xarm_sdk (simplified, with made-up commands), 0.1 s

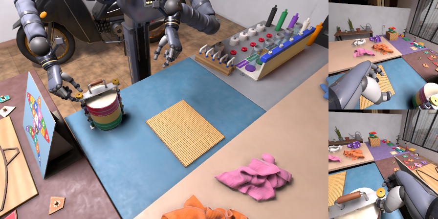R 384 -538 227, 35 47 -81, 80 -60 0, 23, tips 15 20 124, 15 74 125, 6 43 74, -10 40 66, -21 39 60. L 475 -195 308, -1 -61 -79, -100 1 0, 31, tips 15 -15 124, 15 -79 125, 6 -43 75, -10 -40 66, -22 -39 60. Base. Camera 1056 -576 818, -53 37 -76, 56 83 1
right.set_servo_cartesian([384.1, -537.8, 227.2, 180.0, -36.3, 53.2])
right.set_gripper_position(205)
right.move_thumb(15.1, 20.4, 124.2)
right.move_index(15.5, 73.8, 125.4)
right.move_middle(6.1, 43.4, 74.2)
right.move_ring(-9.6, 40.4, 65.6)
right.move_little(-21.2, 38.6, 59.6)
left.set_servo_cartesian([475.3, -195.3, 307.5, 179.8, -37.5, -90.7])
left.set_gripper_position(278)
left.move_thumb(15.1, -14.8, 124.4)
left.move_index(14.9, -79.1, 125.3)
left.move_middle(6.4, -43.3, 74.8)
left.move_ring(-9.9, -39.9, 65.6)
left.move_little(-21.5, -39.5, 60.0)
base.move(0.0, 0.0, 0.0)

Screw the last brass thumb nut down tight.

right.set_servo_cartesian([383.8, -539.4, 226.2, 179.5, -45.4, 52.3])
right.set_gripper_position(204)
right.move_thumb(15.2, 20.0, 124.2)
right.move_index(15.4, 73.3, 124.7)
right.move_middle(5.8, 43.7, 74.0)
right.move_ring(-9.7, 40.4, 65.6)
right.move_little(-20.6, 38.7, 59.7)
left.set_servo_cartesian([451.2, -243.2, 305.0, 179.7, -43.4, -90.9])
left.set_gripper_position(284)
left.move_thumb(15.2, -14.7, 124.4)
left.move_index(14.8, -79.1, 125.3)
left.move_middle(6.4, -43.2, 74.8)
left.move_ring(-10.0, -39.9, 65.5)
left.move_little(-21.3, -39.5, 60.1)
